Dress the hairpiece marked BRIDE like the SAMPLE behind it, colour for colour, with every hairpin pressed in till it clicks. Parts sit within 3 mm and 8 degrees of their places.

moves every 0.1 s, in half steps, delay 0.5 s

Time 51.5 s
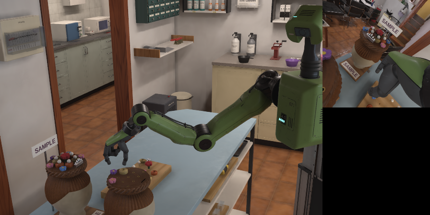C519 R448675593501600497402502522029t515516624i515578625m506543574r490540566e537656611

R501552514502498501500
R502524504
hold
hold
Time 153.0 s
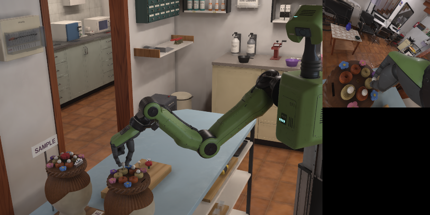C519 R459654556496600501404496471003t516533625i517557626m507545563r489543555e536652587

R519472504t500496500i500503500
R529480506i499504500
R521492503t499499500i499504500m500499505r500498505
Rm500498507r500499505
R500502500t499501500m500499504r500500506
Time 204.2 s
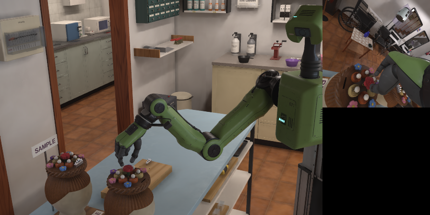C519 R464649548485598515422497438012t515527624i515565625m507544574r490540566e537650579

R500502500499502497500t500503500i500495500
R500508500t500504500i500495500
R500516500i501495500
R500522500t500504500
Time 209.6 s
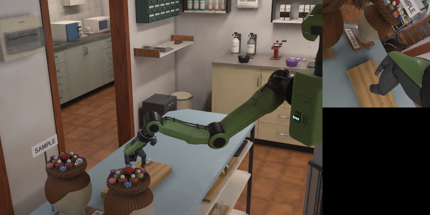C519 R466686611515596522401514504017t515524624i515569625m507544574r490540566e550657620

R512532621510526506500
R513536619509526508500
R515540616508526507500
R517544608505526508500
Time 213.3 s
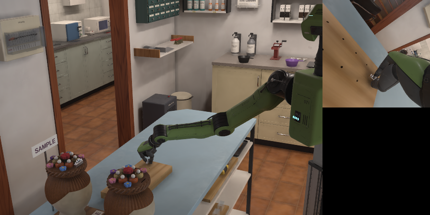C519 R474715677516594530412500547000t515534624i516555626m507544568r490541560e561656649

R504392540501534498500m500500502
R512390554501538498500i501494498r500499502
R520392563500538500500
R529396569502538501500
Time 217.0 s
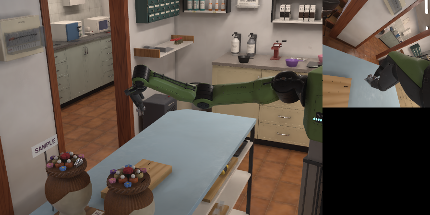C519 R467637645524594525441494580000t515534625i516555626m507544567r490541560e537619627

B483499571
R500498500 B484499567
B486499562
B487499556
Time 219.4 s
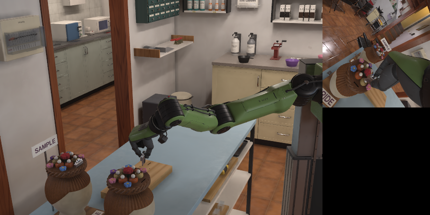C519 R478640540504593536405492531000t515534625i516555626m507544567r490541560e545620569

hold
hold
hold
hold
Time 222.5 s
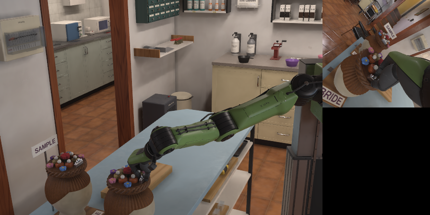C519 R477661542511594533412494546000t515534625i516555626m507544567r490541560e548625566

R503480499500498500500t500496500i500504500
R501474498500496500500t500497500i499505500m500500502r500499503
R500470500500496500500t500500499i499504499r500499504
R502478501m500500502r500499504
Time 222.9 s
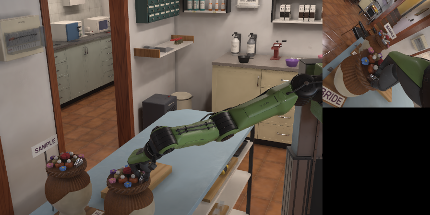C519 R477660542511594532412494546002t515533625i516557626m507544567r490541560e548625566

Rt500501500m500500502r500500503
Rm500500502
Rm500500502
R499498502t500496500i500504500m499500502
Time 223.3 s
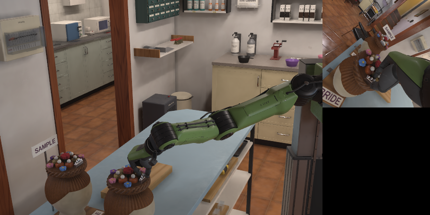C519 R477655542510594533411494545008t515530625i516561626m507544568r490541562e547623567

R494480510494508499500t500488500i500511500m499500502
R488460521486516496500m500500502
R481440540478528494500m500500502
R481432556472536493500
R486440566471542494500
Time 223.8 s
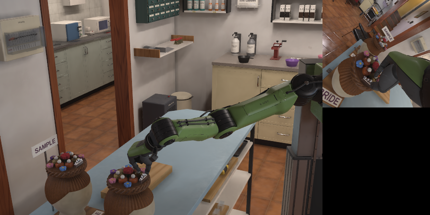C519 R477654542510594533411494544007t515531625i515563625m507544571r490540566e547623567

R493454566477544496500
R498472550487536499500
R499486532495524501500
R499494513499512502500
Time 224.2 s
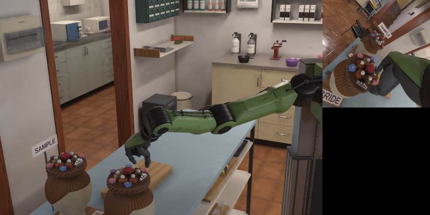C519 R475644547517597519418503557024t515520625i515573625m506544574r490540566e544613568

hold
hold
R503500499500500500500
hold
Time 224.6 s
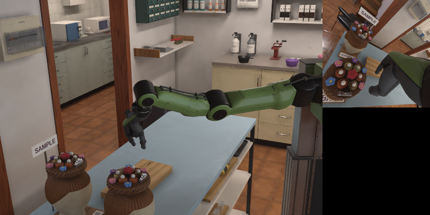C519 R473636559521598499437515577025t515519625i515574625m506544574r490540566e542606572

hold
R500500500
hold
hold
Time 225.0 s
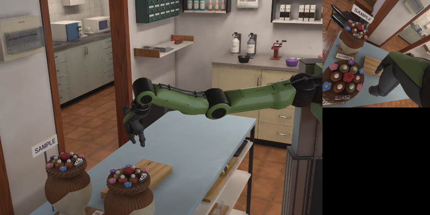C519 R473635560521598498440514579025t515519625i515574625m506544574r490540566e542606573

hold
hold
hold
hold
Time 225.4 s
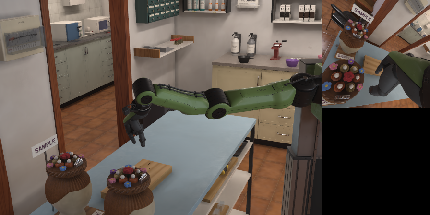C519 R473635560521598498440515579025t515519625i515574625m506544574r490540566e542606573

hold
hold
hold
hold
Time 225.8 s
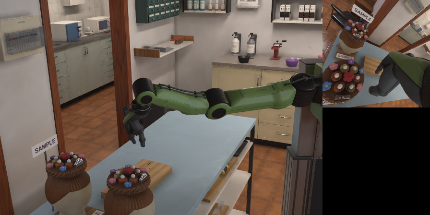C519 R473635560521598498440515579025t515519625i515574625m506544574r490540566e542606573

done
